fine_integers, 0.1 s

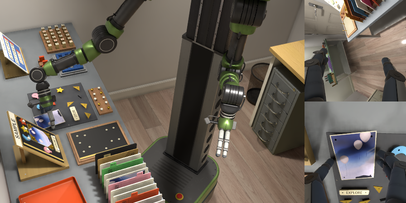R 550 -455 14, -1 -1 -100, -39 -92 2, 105, tips 0 -62 145, 12 61 146, -12 61 146. L 404 372 260, 69 32 -65, -59 -28 -76, 126, tips 0 75 145, 12 -74 147, -12 -74 147. Base. Camera 1414 688 1434, -62 -40 -68, -60 80 8
54951,-45526,1373,30632,-6283,-150,10512,0,-6156,14546,1152,6067,14638,-1152,6066,14639,40441,37247,25995,-19820,12642,-5847,12610,0,7518,14543,1152,-7408,14654,-1151,-7408,14654,0,0,0

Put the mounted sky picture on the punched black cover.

54919,-45622,611,30675,-6270,-39,10503,0,-6185,14540,1152,6046,14612,-1151,6046,14613,40466,37247,25986,-19817,12641,-5847,12610,0,7519,14542,1151,-7410,14652,-1152,-7410,14652,-1,3,1
